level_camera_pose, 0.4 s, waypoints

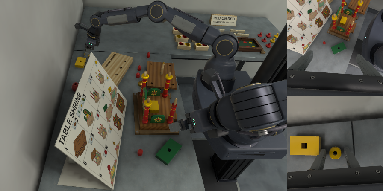R -252 770 1045, -34 94 -3, -7 0 100, 46. L 177 462 360, -20 85 48, 93 0 37, 110. Base. Camera 1587, 7 72 69, 100 -10 0
R437692511466594497493500600046 L544615340480585548593500537110 B500500500

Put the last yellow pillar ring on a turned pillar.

R437693511465594497493500600000
